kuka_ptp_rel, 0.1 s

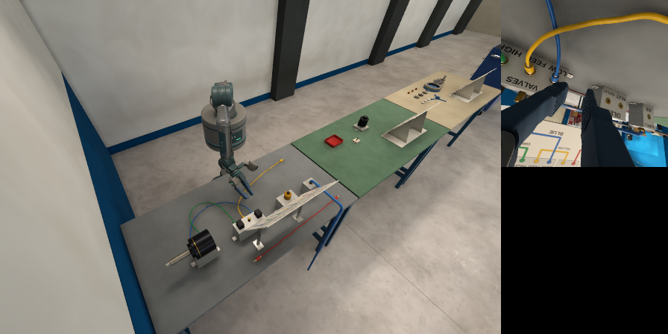R joints 25 60 108 -54 -43 12, 658 -145 99, 73 27 -63, -35 94 -1, 28. Torso joints 369. Base. Camera 1365 -582 1196, -59 36 -72, 50 86 2

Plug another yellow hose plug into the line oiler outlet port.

PTP_REL {A1 -0.97, A2 -0.71, A3 2.44, A4 -1.61, A5 -1.47, A6 -1.95}
